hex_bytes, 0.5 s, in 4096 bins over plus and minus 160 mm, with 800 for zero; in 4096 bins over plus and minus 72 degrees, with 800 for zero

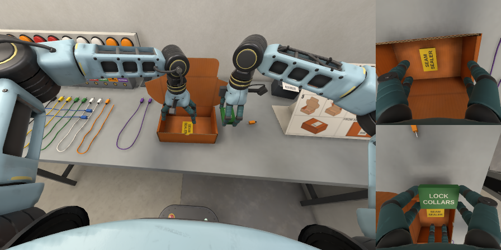R 152 365 325, 0 100 -1, -4 -1 -100, 69, tips 19 -41 131, 19 44 131, -19 43 131, -19 -42 131. L -35 392 340, 0 100 1, -99 0 14, 107, tips 19 62 131, 19 -61 131, -19 -61 131, -19 61 131. Base. Head 4 53. Camera 500, 0 80 60, 100 0 0

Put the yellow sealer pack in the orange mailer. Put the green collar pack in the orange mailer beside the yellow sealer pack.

4E3727B4780080080084A800800800800800800800800800800800800A25E8E7CD7FD800AA5093800800800800800800800800800800800800800800800800800
